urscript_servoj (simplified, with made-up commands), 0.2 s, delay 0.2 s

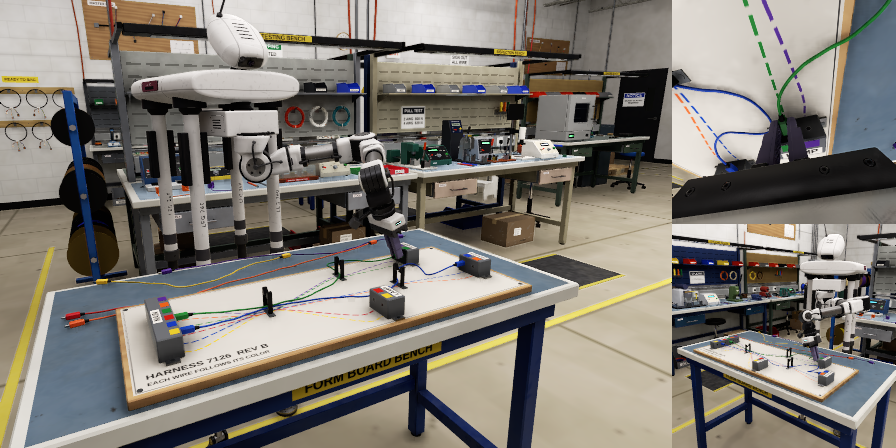R joints -55 99 97 105 100 92 55, 756 102 55, 10 33 -94, -97 26 -1, 11. Torso joints 614. Base. Camera 1488 -806 437, -71 66 -25, 68 73 -1
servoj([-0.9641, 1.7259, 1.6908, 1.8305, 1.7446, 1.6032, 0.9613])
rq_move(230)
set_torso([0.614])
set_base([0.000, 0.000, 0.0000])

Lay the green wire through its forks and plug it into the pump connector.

servoj([-0.9627, 1.7265, 1.6897, 1.8314, 1.7427, 1.6050, 0.9597])
rq_move(207)
set_base([0.000, 0.000, -0.0005])
